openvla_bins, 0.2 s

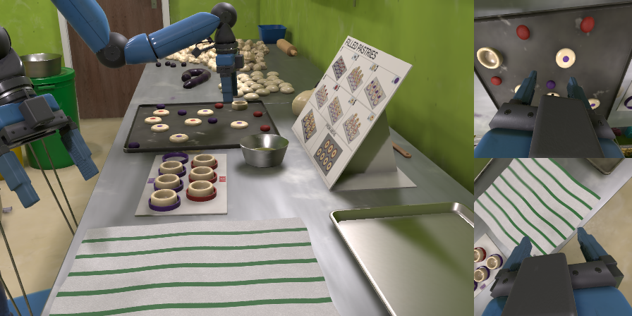R -249 35 697, 49 87 2, -52 32 -79, 94. L -19 -187 1458, 8 93 35, -18 36 -92, 63. Base. Camera 456, -1 -93 -37

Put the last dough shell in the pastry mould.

128 128 128 128 128 128 255 135 116 163 128 128 128 171 128 128 128
